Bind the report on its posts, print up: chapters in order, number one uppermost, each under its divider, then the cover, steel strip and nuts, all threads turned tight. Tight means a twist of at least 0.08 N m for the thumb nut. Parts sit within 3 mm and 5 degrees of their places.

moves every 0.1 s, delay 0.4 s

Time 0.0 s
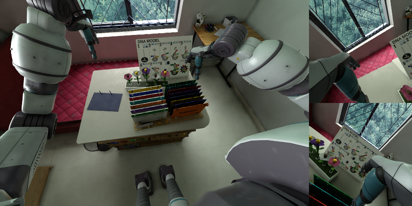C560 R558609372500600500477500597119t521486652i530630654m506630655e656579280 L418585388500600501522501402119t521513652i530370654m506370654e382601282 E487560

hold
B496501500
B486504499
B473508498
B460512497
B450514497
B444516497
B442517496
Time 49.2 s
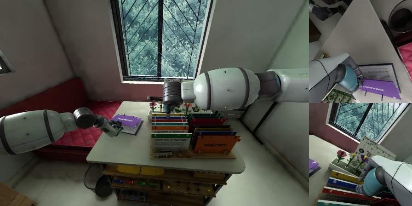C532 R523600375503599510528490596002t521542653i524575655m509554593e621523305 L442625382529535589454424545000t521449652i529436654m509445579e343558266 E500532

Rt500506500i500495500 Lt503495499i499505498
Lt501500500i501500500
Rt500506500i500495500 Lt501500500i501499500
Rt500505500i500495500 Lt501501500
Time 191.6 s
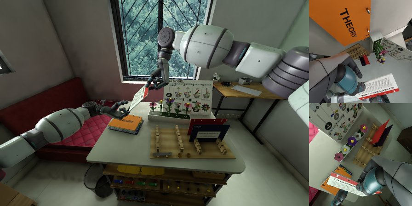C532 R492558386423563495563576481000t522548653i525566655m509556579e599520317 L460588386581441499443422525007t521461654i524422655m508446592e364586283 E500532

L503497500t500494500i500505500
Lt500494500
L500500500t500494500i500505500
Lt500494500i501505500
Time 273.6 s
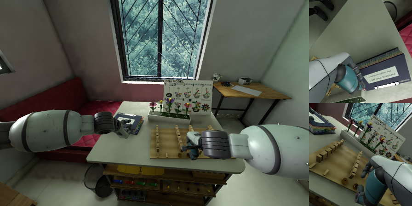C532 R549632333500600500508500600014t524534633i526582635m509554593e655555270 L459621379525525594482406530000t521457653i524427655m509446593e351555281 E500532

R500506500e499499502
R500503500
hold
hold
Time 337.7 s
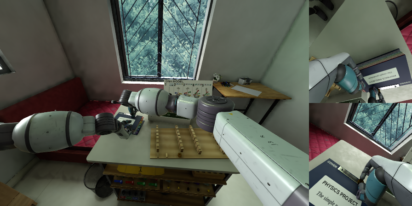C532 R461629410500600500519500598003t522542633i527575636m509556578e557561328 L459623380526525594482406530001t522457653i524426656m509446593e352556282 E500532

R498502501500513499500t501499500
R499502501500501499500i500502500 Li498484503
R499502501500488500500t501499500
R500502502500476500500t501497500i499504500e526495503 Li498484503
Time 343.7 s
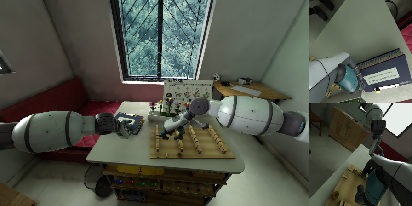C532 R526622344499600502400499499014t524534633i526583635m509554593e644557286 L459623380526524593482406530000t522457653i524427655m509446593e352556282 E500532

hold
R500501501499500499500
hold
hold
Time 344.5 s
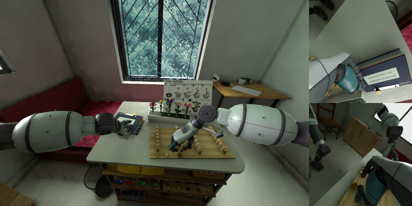C532 R535629335500600500402500482014t524534633i526583635m509554593e650560278 L460623380526525593482406530000t522457653i524427655m509446593e352556282 E500532

R499520501
R500515501 Li498484503
R500511501
R500507501e499500501
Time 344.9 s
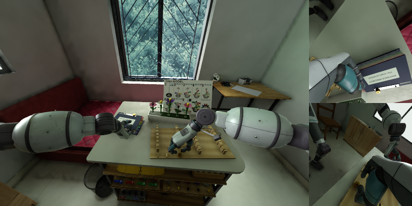C532 R534635335500600500402500482014t524534633i526583635m509554593e649562278 L460623380526525593482406530000t522457653i524427655m509446593e352556282 E500532

Re500497501
Ri500500501
Li499486501
hold
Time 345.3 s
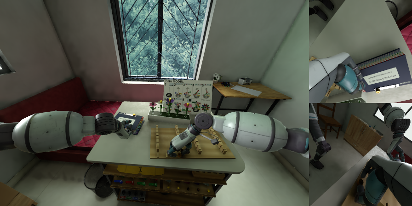C532 R534641335500600500402500482014t524534633i526583635m509554593e648565279 L459623380526525594482406530001t522457653i524426656m509446593e352556282 E500532

Rt500501500i500499500
Rt500505500i500495500
hold
Ri500496500 Li498483503
Ri500496500
Ri500496500
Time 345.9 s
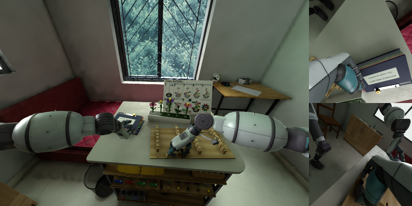C532 R534640335500600500402500482014t524534633i526582635m509554593e648564279 L460623380526525594482406530000t522457653i524428654m509446593e352556282 E500532

Rt500501500
Rt500500499i500499500
Rt501504498i501496498m500500497
Rt501508497i501493497m500499496
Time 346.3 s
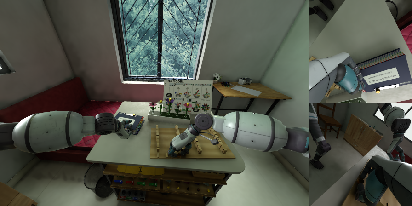C532 R534641334500600500402500482007t524539633i526577635m509554593e648564279 L459623380526524594482406530000t522457653i524427655m509446593e352556282 E500532

Rt501509496i501492496m500500496
R500499501t501509497i502491497m500500496
R500497501t501506498i501494498m500500496
R499493501t500503500i500497499m500500496
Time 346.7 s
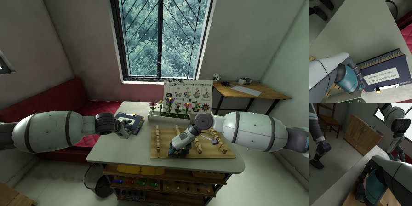C532 R534641334500600500402500482005t524539632i527575635m509555592e648564279 L459623380526524594482406530000t522457653i524427655m509446593e352556282 E500532

R499489501m500500496
R499482502m500500496 Li498484503
R498476504m500500496
R492473510500502500500
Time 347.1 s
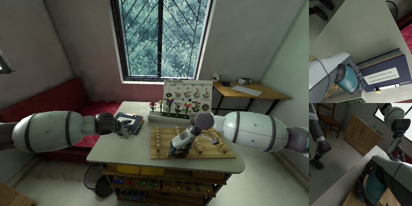C532 R534640334500600500402500482003t524541632i527574635m509554586e648564279 L459623380526525593482406530000t522457653i524427655m509446593e352556282 E500532

R484474518500505500500m500501498e491490514
R474482529499509500500e483490524
R467488539500512500500 Li499486502
R462492543500513500500t501504498i501496498m500501499
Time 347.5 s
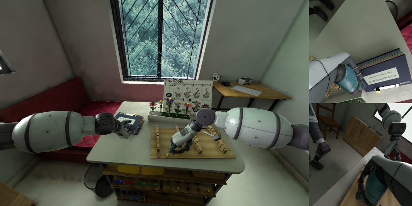C532 R534632335500600500402500482004t524540633i527575635m509554581e649561279 L459623380526524594482406530001t522457653i524426656m509446593e352556282 E500532

R461492545500513500500t501505498i501495498
R460493545501514500500t501506497i501494497e466495532
R460494545501514500500t501507497i501493497e466491530 Li499486501
R460494545501514500500t501508497i501492497
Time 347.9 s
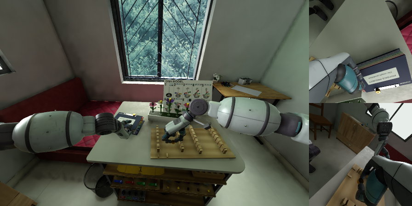C532 R524623346500600500400500494005t524540633i527575635m509555579e642558288 L460623380526524594482406530000t522457653i524426656m509446593e352556282 E500532

R460494545501514500500t502509497i502491496
R460494545502514501500 Li498484503
R460494544502514500500t502510497i502490496e459492524
R459495541501514500500e457488523 Li498484503
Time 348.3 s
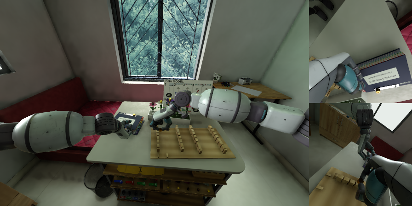C532 R507620365500600499401500515004t524540632i527574635m509556578e626556303 L459623380525525594482406530000t522457653i524427655m509446593e352556282 E500532

R456497538502513500500
R454500534502513500500
R453502530501512500500
R452504528501512500500e448496515
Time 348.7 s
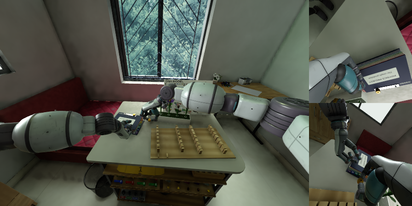C532 R490617384500600499406501535004t524541633i527574635m509556578e608554315 L459623380525525594482406530000t522457653i524428655m509446593e352556282 E500532

R451505526502512500500t501508497i501491496e448495512
R452506523502511500500i501492496e448497509 Li498484503
R455510519502510500500e449501507
R460514514502509500500e455504504
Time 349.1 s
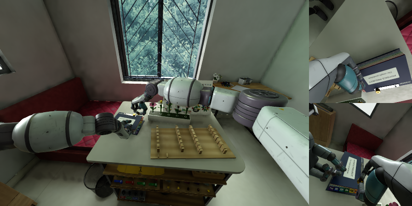C532 R470615399500600499415501552004t524541633i527574635m509556578e587552324 L459623380526525594482406530000t522457653i524427655m509446593e352556282 E500532

R467518509501507500500e463507501
R479519506501504500500
R489519504501502500500 Li499486502
R496514502 Li499486501
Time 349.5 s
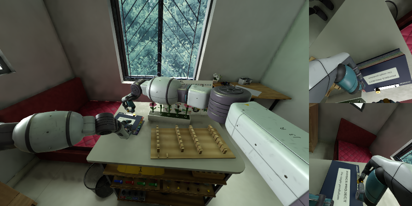C532 R450617408500600499424501565004t524541633i527574635m509556578e564551328 L460623380526525594482406530001t522457653i524426656m509446593e352556282 E500532

R499508501t501505498i501494497
Rt501503499i501496498
Rm500500501
hold
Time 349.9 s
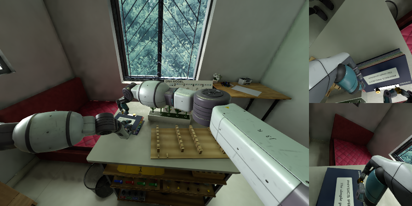C532 R440625411500600499429501571004t524541633i527574635m509556578e552554329 L460623380526524594481406530000t522457653i524426656m509446593e352556282 E500532

Rt501505498
Li498483503
Rm500500499
hold
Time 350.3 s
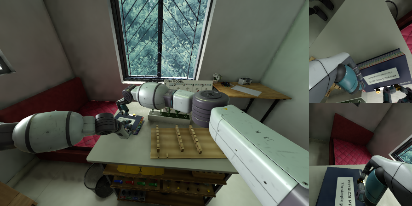C532 R439626411500600500429500571005t524540633i527574635m509556579e551555329 L459623380526525593482406530000t522457653i524428654m509446593e352556282 E500532

Li498483503
hold
hold
hold
hold
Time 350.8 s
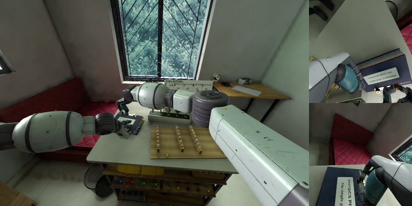C532 R439626411500600500429500571005t525540633i527574635m509556578e551555329 L459623380526524594482406530000t522457653i524427655m509446593e352556282 E500532

R500502501
R500503501
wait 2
Li498485503
Li498485502
R500501504
R501501507
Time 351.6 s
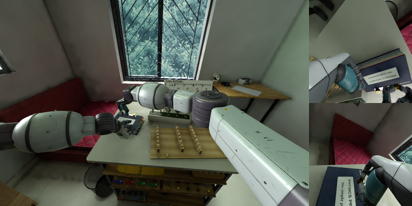C532 R439627411500600500429500571005t525540633i527574635m509556578e551556329 L459623380526525594482406530001t522457653i524426656m509446593e352556282 E500532

R503502510
R505503514
R505504514
R503504510
R501503506
R500504503
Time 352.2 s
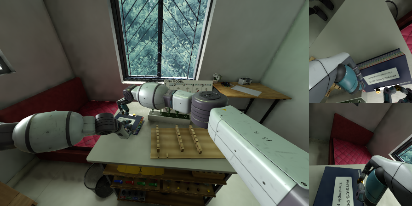C532 R440627413500600500429500571005t525540633i527574635m509556578e550556328 L460623380526525594482406530000t522457653i524428655m509446593e352556282 E500532

R499505501
R499505501
hold
R500502501i501495497 Li498483503
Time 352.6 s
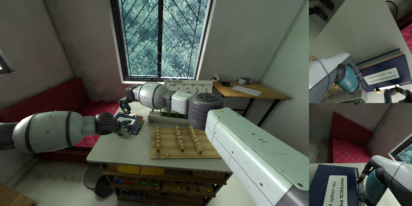C532 R442628417500600500429500571005t525540633i527574635m509556578e548558328 L459623380526525593482406530000t522457653i524428655m509446593e352556282 E500532

hold
hold
Ri500495498
hold
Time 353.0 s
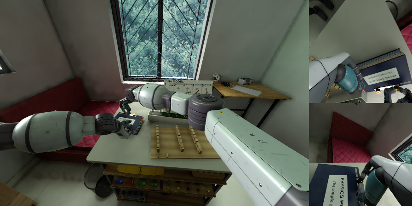C532 R441629417500600500429500571005t525540633i527574635m509556578e548559328 L459623380526525593482406530000t522457653i524428655m509446593e352556282 E500532

Li499485502
R500502501500504500500 Li499486501
R500502501500511500500e501490501
R500502500500519500500e500493501
R500501500500526500500e496499501
R500501500500531500500i501495498
R500501500500533499500t501506498i501494498 Li498483503
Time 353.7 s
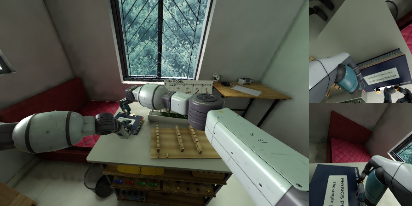C532 R441629417500600500433500574005t525540633i527574635m509556578e548558328 L459623380526525593482406530000t522457653i524428655m509446593e352556282 E500532

R500501500501533499500t501508497i501493497
R499501499501532499500e476510496
R499501499500532499500t502510496i501492496e472522493 Li498483503
R500502499500533499500t503511495i502491495
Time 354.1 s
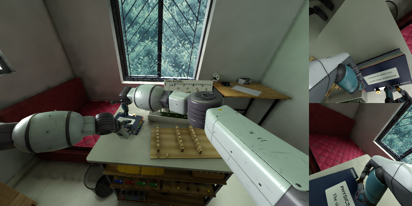C532 R442629417499600500467500595005t524540633i527574635m509556578e547556328 L459623380526525594482406530000t522457653i524428654m509446593e352556282 E500532

R499502499500533499500t503511496
R498501499500533499500
R499501499500530498500
R499501500499523498500
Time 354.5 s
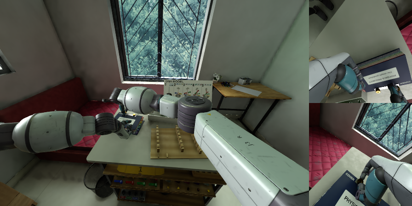C532 R442629416499600500516500599004t524540633i527573635m509556578e537560327 L459623380526524594482406530000t522457653i524427655m509446593e352556282 E500532

R499501500499514499500
R499501500500506499500
hold
hold
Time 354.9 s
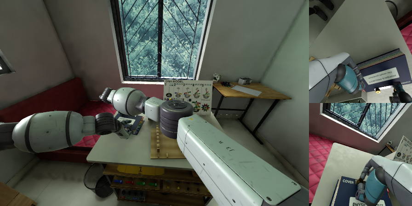C532 R442629415499600501558500582004t524540633i527573635m509556578e520562323 L460623380526524594482406530000t522457653i524427655m509446593e352556282 E500532

R499500502t501505498i500495498 Li498484502
R498499503499499500500t500499500i500499500
R498500503499489500500i500501500
R499500503500476500500e537497513
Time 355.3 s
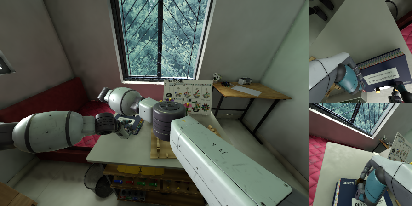C532 R442629415500600501565500576004t524540633i527574635m509556578e513562321 L459623380526524594482406530000t522457653i524427655m509446593e352556282 E500532

R501501504500462500500t500499500i500500499
R501502503499452501500i500501499e563500514
R501503503498448501500t500498499i500502499
R500502503499449501500t500498499e548498506
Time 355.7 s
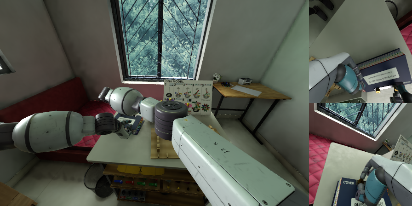C532 R441628416500600500555500583007t524539634i527575636m509556578e516562322 L460623380526524594481406530000t522457653i524427655m509446593e352556282 E500532

R500502503499456502500i500502500m500499502
R500500503499462502500t500500501m500498510e522503501
R499502502499468502500t500504501i500497501m500499514
R499502502499474502500t500505500i500496501
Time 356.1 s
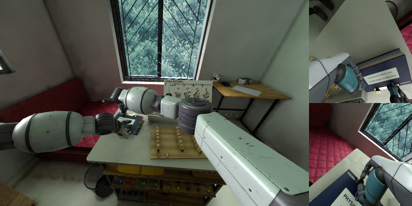C532 R441629416502600500488500599009t524537633i527577635m509556578e538562327 L459623380526525594482406530000t522457653i524427655m509446593e352556282 E500532

R500503502499488501500t500502499i500499500
R500501502500506501500t501506497i501495497m499500500
R500501501500521501500t501513494i502488494m500499496e500501500
R501501500500531500500t502518491i503483491e494509498
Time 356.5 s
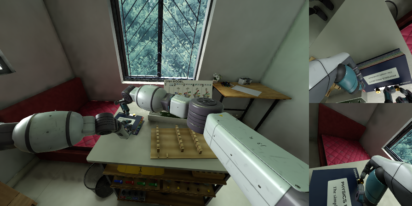C532 R441628417501600501438500579007t524538634i527577635m509554590e548562328 L459623380526525594482406530000t522457653i524427655m509446593e352556282 E500532

R500501500500538500500t502516492i503485492m500500496 Li498483503
R500501500500543500500t502516493m500500496
R500501499500546499500t502514494i503487493m500500496
R499501500500550499500t502513495i502488494m500500496e446494494
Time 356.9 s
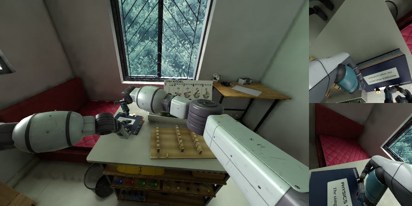C532 R441629417500600500450500587003t524541632i527575635m509554590e548564327 L459623380526525594482406530000t522457653i524427655m509446593e352556282 E500532

R499501500500551499500t501508497i501492497m500500498
R499501500500543498500t501502499i500498499m500500501
R499501500500527498500t500500499i500501500m500500503 Li499485502
R500501501500501498500t501500500
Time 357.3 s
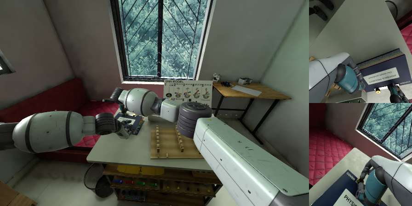C532 R441629416499600500513501599003t524541633i528575635m509554585e538566326 L459623380526524594482406530001t522457653i524426656m509446593e352556282 E500532

R501501502500478499500t501499499i500501499
R502502503500460499500i500501499e554501514 Li499485502
R501502504499451500500t500498500i500502500
R500502503499449501500e554502509
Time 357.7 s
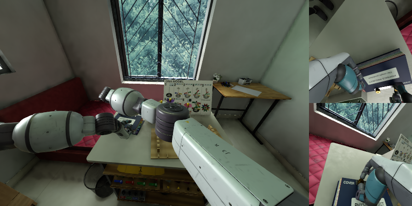C532 R441628416499600500559501581005t523540633i527576636m509554586e517565321 L460623380526524594481406530000t522457653i524426656m509446593e352556282 E500532

R500503502499452501500 Li498485502
R500502503499457501500
R500501503499462502500t500502500i500499500m500500507e519499502 Li498484502
R499501502499469502500t500505500i500496500
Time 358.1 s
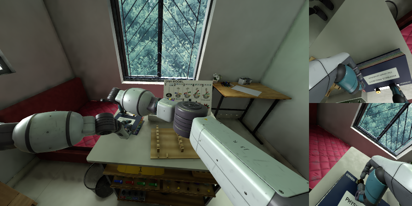C532 R441629416501600500503500600008t524538633i527578635m509554586e534565326 L459623380526525594482406530000t522457653i524427655m509446593e352556282 E500532

R500500502499476502500t500505499i500496499m500500504
R499502501499491501500t501511495i501491495m500500497
R500502501500509501500t502518491i503484491 Li498483502
R500502501500524500500i503484491m500500496
